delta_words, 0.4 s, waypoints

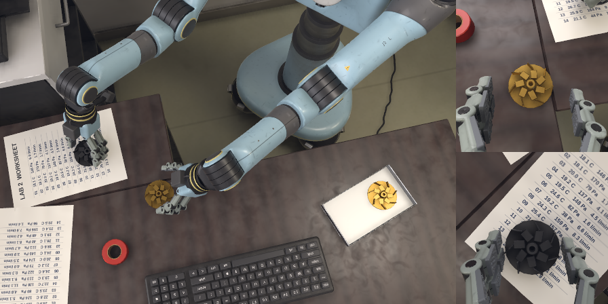R -365 988 297, -20 91 -35, -87 0 49, 71. L -159 988 199, -64 77 -2, -3 0 100, 88. Camera 1038, 0 96 29, 100 0 0

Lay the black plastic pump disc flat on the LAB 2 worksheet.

R left 5 down 20 near 7 cw 1 close 6 L left 13 down 18 near 3 tipaway 0
